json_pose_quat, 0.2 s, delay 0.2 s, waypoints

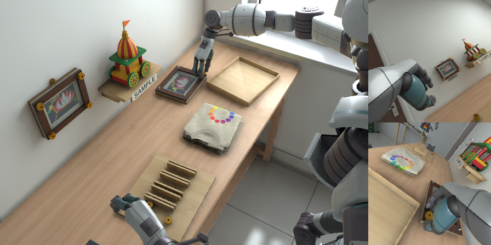R 795 -428 54, 1 1 -100, 8 100 1, 36, tips 21 30 154, 34 86 155, 9 86 155. L 533 471 248, 75 -15 -64, -63 13 -77, 24, tips 21 -35 153, 30 -80 155, 6 -80 155. Base. Camera 115 820 1112, 38 -60 -71, -85 -53 -1
{"right": {"position": [0.795, -0.428, 0.054], "rotation": [0.004, 0.039, 0.999, 0.003], "gripper": 0.036, "thumb": [0.021, 0.030, 0.154], "index": [0.034, 0.086, 0.155], "middle": [0.009, 0.086, 0.155]}, "left": {"position": [0.533, 0.471, 0.248], "rotation": [0.268, -0.572, 0.702, -0.328], "gripper": 0.024, "thumb": [0.021, -0.035, 0.153], "index": [0.030, -0.080, 0.155], "middle": [0.006, -0.080, 0.155]}, "base": [0.000, 0.000, 0.000]}

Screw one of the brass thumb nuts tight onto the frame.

{"right": {"position": [0.796, -0.426, 0.054], "rotation": [-0.004, -0.246, 0.969, 0.000], "thumb": [0.021, 0.030, 0.153]}, "left": {"position": [0.534, 0.471, 0.247]}}
